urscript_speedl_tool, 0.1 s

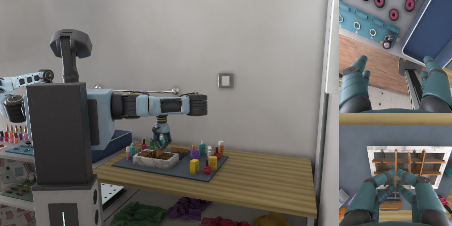R -51 500 1539, -1 100 0, -91 -1 42, 0, tips 19 -6 131, 19 7 131, -19 7 131, -19 -7 130. L -684 345 1690, 0 100 0, 100 0 0, 112, tips 19 66 131, 19 -66 131, -19 -66 131, -19 66 131. Base. Camera 599, 0 20 98, 100 2 0

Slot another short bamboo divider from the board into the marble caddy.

speedl(in_tool([-0.002, -0.009, 0.045, 0.00, 0.00, 0.00]), a=5) # right
rq_move(255) # right
set_thumb([0.000, 0.000, 0.000]) # right
set_index([0.000, 0.000, 0.000]) # right
set_middle([0.000, 0.000, 0.000]) # right
set_ring([0.000, 0.000, 0.000]) # right
speedl(in_tool([0.000, 0.000, 0.000, 0.00, 0.00, 0.00]), a=5) # left
rq_move(0) # left
set_thumb([0.000, 0.000, 0.000]) # left
set_index([0.000, 0.000, 0.000]) # left
set_middle([0.000, 0.000, 0.000]) # left
set_ring([0.000, 0.000, 0.000]) # left
set_base([0.000, 0.000, 0.00])
